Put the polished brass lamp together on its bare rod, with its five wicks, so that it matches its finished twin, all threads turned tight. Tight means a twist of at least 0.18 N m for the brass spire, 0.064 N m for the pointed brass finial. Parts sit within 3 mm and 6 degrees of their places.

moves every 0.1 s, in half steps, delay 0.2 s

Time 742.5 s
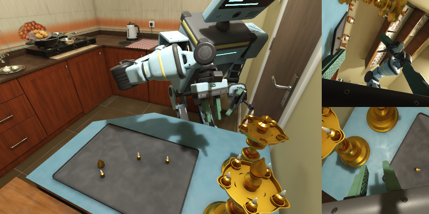C535 R541593359514588455405500469028e460567405 L590615421444479420524403508110e634643539

R431576483
R432576476
R431576475
R433572482
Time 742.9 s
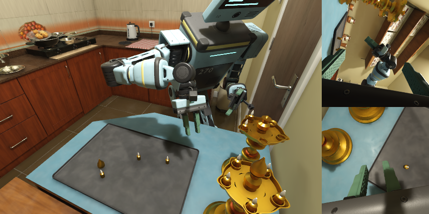C535 R528608358515588456405500468028e451568415 L590615421444479420524403508110e634643539

R437568496
R443558504
R456542507
R472526505
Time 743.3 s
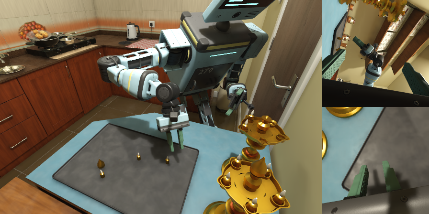C535 R514624354514589456405500468028e444567425 L590615421444479420524403508110e634643539

R488512503
hold
hold
R500512500
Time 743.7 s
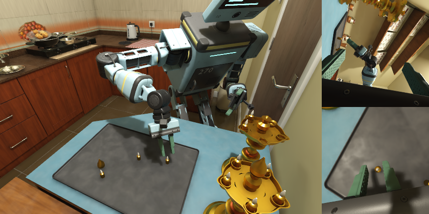C535 R507630355515588456405500468028e442565429 L590615421444479420524403508110e634643539

R500524500
R500538500
R500544500
R500538500
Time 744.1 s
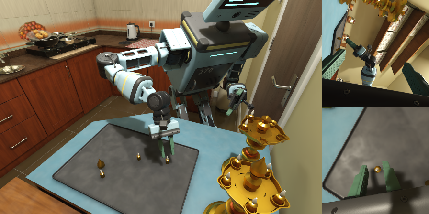C535 R507633355514589456405500468028e442566429 L590615421444479420524403508110e634643539

R500526500
R500514500
hold
hold
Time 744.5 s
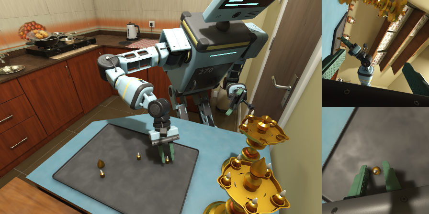C535 R507640355514589456405500468028e443568427 L590615421444479420524403508110e634643539

hold
R500500500500500500472
hold
hold
hold
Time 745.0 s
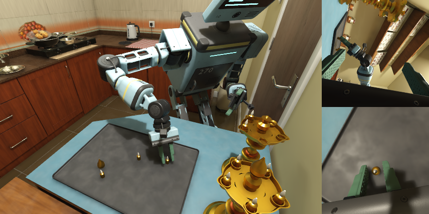C535 R507641355514589456405500468023e443568427 L590615421444479420524403508110e634643539

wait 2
R500490500
R501472502
R501448502
R502424499
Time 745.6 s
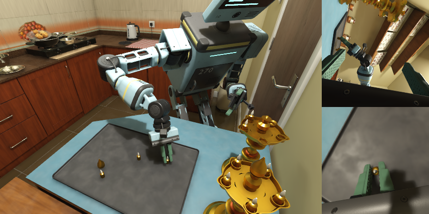C535 R507640355514589456405500468014e442567428 L590615421444479420524403508110e634643539

R510410499
R526408497
R548414496
R569424494e531512444
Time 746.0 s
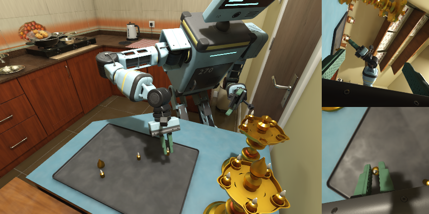C535 R509623355514588456405500469014e442565429 L590615421444479420524403508110e634643539

R581430493
R585430492
R583434493
R582432491
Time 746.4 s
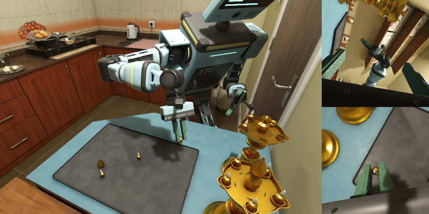C535 R524606354514588456405500468014e451567415 L590615421444479420524403508110e634643539

R584432490
R585434492e578482434
R583434493
R583432493
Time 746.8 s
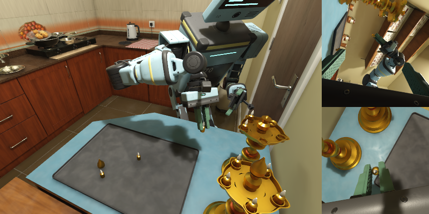C535 R542592352514589456405500469014e467566400 L590615421444479420524403508110e634643539

R585432492
R585436492
R587448492
R589466491
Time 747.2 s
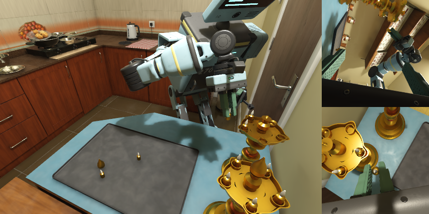C535 R558579351514589456405500469014e481562392 L590615421444479420524403508110e634643539

R591484491
R591496491
R577512494
R555532496
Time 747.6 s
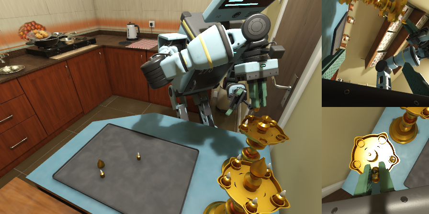C535 R577571350514589456405499469014e500556386 L590615421444479420524403508110e634643539

R530544496
R512544499
R504532501
R500516500500498500500
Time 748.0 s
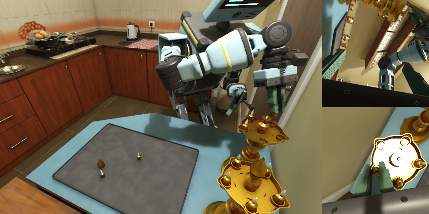C535 R590578349514588455405499469015e511559384 L590615421444479420524403508110e634643539

hold
hold
hold
R502504501
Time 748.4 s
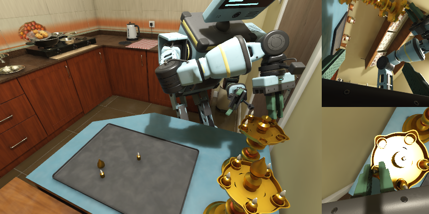C535 R590581349515588455405499468015e510560384 L590615421444479420524403508110e634643539

R502510501
R502512501
R500512500
R500512500
R500512500
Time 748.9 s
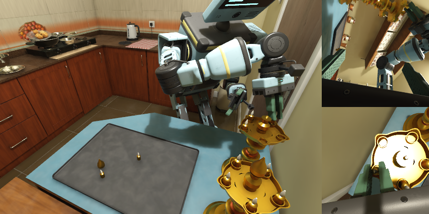C535 R590582349515588455405499468015e510561384 L590615421444479420524403508110e634643539

R500510500
R500510500
hold
R500506500
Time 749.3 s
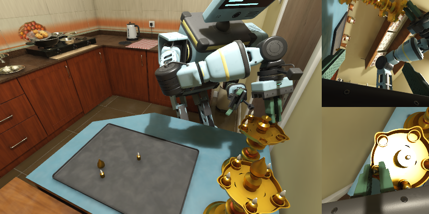C535 R590585349515588455405499468015e510563384 L590615421444479420524403508110e634643539

hold
hold
R500500500
hold
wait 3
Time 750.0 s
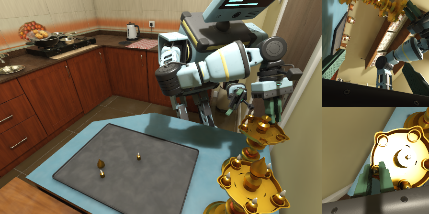C535 R590585349515588455405499468015e510563384 L590615421444479420524403508110e634643539

hold
R500500500500500500514
hold
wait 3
R500498500
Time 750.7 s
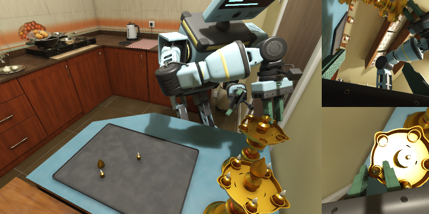C535 R590585349515588455405499468029e510563384 L590615421444479420524403508110e634643539

R500490500
R500474500
R500454500
R500430500
R496416501e507444504
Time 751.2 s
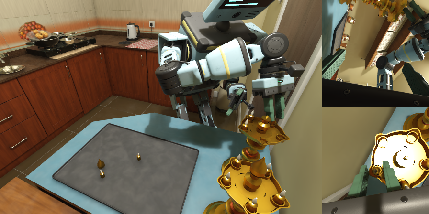C535 R590581349514588455405499468029e510561384 L590615421444479420524403508110e634643539

R486414502500502500500e496432507
R462438504500504500500e468440512
R430482508500506500500e429474512
R406522510500506500500e406512512
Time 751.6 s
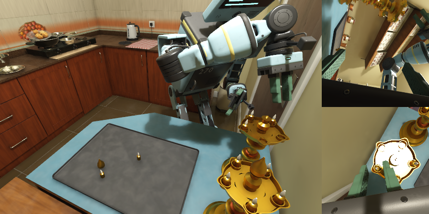C535 R588564349514588455405499469029e512550385 L590615421444479420524403508110e635643539

R399538510500506500500e403530515
R401546509502506499500e405532523
R404546511502506499500
R402548511500508500500
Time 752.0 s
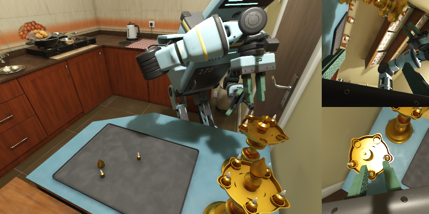C535 R568568351512588454404500473029e494550388 L590615421444479420524403508110e635643539

R401548509500508500500
R405552508501506502500
R407556510501506502500
R410560511502506499500
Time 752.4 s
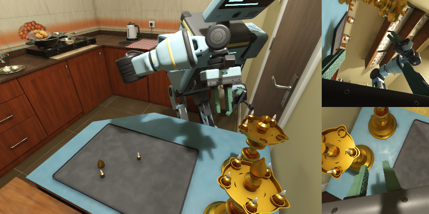C535 R545580353510588454402500478029e469558398 L590615421444479420524403508110e635643539

R409562509502506499500
R411564509500508500500
R413566508500508500500
R418568509500506500500
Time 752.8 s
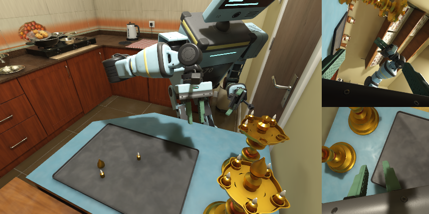C535 R528592355508588454402500483029e456562409 L590615421444479420524403508110e635643539

R418570509500506500500
R418570509500506500500
R418568509500506500500
R417568507500506500500
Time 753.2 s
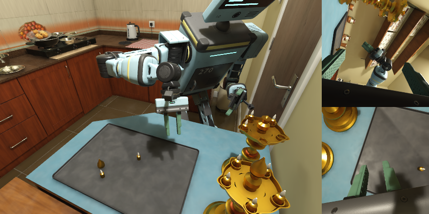C535 R510607357506588453401500487029e444564425 L590615421444479420524403508110e635643539

R417566507500506500500
R418560509500506500500
R420552509500504500500
R428542509500504500500e488492540
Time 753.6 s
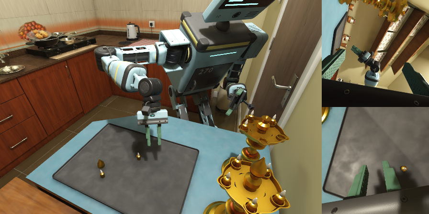C535 R492621358504588453400500492029e437561439 L590615421444479420524403508110e635643539

R444530506
R464518503
hold
hold
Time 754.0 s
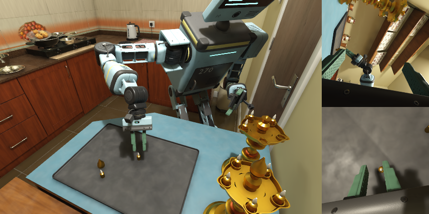C535 R477630360503588453400500494029e435558448 L590615421444479420524403508110e635643539

hold
hold
R500512500
R501524502
R501538502
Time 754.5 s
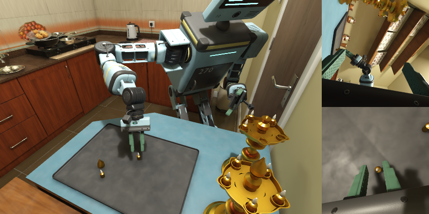C535 R477630360503588453400500494029e435558448 L590615421444479420524403508110e635643539

R500544500
R500540500
R500528500
R500514500
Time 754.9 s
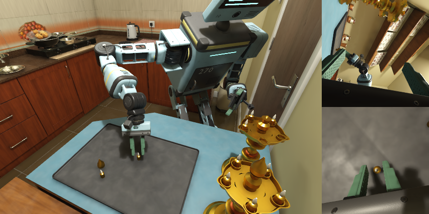C535 R477637360503588453400500494029e435559446 L590615421444479420524403508110e635643539

hold
hold
hold
R498500501500502500472
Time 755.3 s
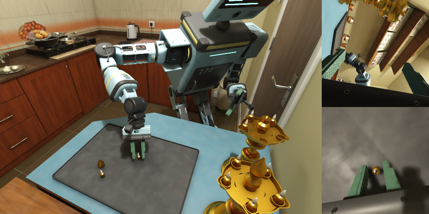C535 R477641360503588453400500494029e436560444 L590615421444479420524403508110e635643539

hold
R500500500500500500500
hold
hold
hold
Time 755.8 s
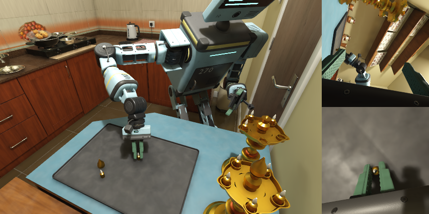C535 R477641360503588453400500494015e436560444 L590615421444479420524403508110e635643539

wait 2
R500488500
R500470500
R500446500
R502422499
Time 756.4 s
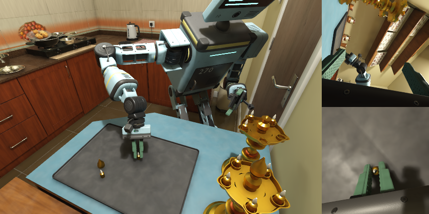C535 R476639360503588453400500494015e435559445 L590615421444479420524403508110e635643539

R514410496500498500500e496498518
R533410491500496500500
R558418483500494500500
R576432476500492500500
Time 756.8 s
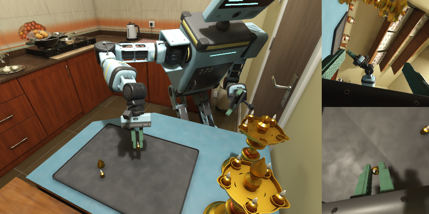C535 R478623360503588453400500493015e434558449 L590615421444479420524403508110e635643539

R587440471500492500500
R589442470500492500500
R589442470500492500500
R589442470500492500500
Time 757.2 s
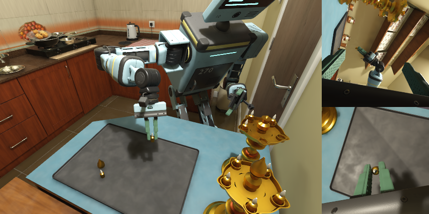C535 R498606354506588453401500487015e439561434 L590615421444479420524403508110e634643539

R589442470500492500500
R590442472500492500500
R590442472500492500500e564496419
R591442470500492500500e572488421
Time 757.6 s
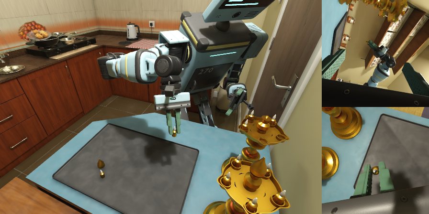C535 R514595348509588454402500482015e447564420 L590615421444479420524403508110e634643539

R589442470500492500500e574484429
R589442470500492500500
R589442470498492501500
R592444472498492501500
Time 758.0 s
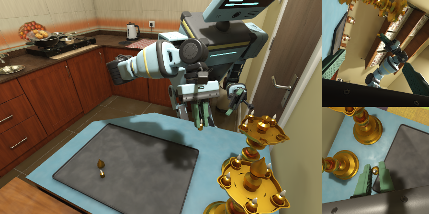C535 R534583342511589455403500476015e462562404 L590615421444479420524403508110e635643539

R592454472500494500500
R589470470499494498500
R589484470
R589494470498496501500
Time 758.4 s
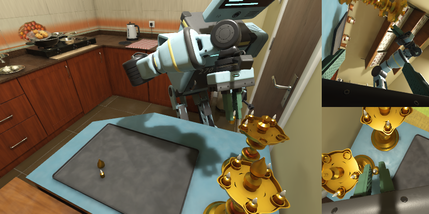C535 R556571335514589456404500471015e486556390 L590615421444479420524403508110e635643539

R576510476
R556532483
R530544490499498498500
R513546495
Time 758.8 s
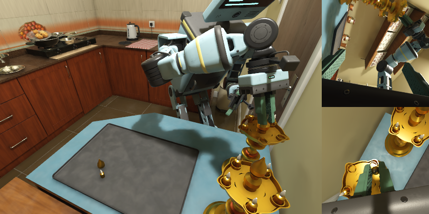C535 R571572331514589456405499469015e498555386 L590615421444479420524403508110e635643539

R503534497
R500516500
hold
hold
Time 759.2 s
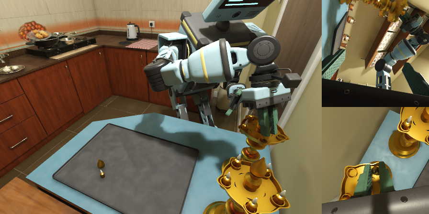C535 R574581330515588456405500468015e500559385 L590615421444479420524403508110e635643539

R500500500
R502504499
R502508499
R500510500
R500510500
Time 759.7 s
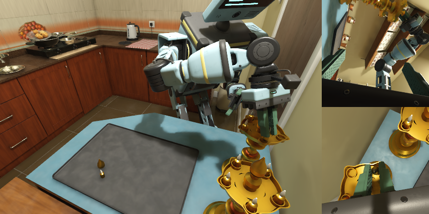C535 R574581330515588456405500468015e500559385 L590615421444479420524403508110e635643539

R500510500
R500510500
R500510500
R500510500
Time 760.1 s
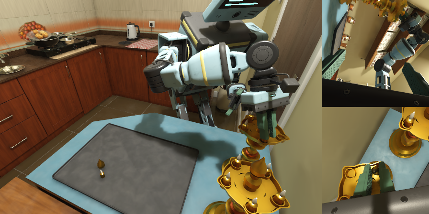C535 R574583330515588456405500468015e500560385 L590615421444479420524403508110e635643539

R500514500
R500510500
hold
hold
